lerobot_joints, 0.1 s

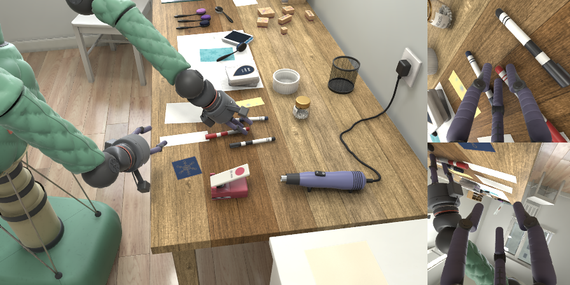R joints 17 56 13 86 64 49 151, 578 -59 842, 17 87 -46, -62 -27 -74, 52. L joints -5 79 18 38 98 -33 62, 816 102 772, 59 24 -77, 2 -96 -28, 26. Torso joints 253. Camera 857 -763 1531, -11 71 -69, 99 12 -3
{"right_j1.pos": 17.0, "right_j2.pos": 56.3, "right_j3.pos": 12.9, "right_j4.pos": 85.8, "right_j5.pos": 64.1, "right_j6.pos": 49.4, "right_j7.pos": 151.4, "right_grip.pos": 51, "left_j1.pos": -5.4, "left_j2.pos": 78.6, "left_j3.pos": 17.9, "left_j4.pos": 37.6, "left_j5.pos": 98.2, "left_j6.pos": -33.0, "left_j7.pos": 62.1, "left_grip.pos": 26, "t1.pos": 252.8}

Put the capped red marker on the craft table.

{"right_j1.pos": 17.0, "right_j2.pos": 56.1, "right_j3.pos": 12.9, "right_j4.pos": 86.0, "right_j5.pos": 64.1, "right_j6.pos": 49.3, "right_j7.pos": 151.3, "right_grip.pos": 51, "left_j1.pos": -5.4, "left_j2.pos": 64.6, "left_j3.pos": 25.4, "left_j4.pos": 48.7, "left_j5.pos": 88.6, "left_j6.pos": -28.5, "left_j7.pos": 72.7, "left_grip.pos": 26, "t1.pos": 252.4}
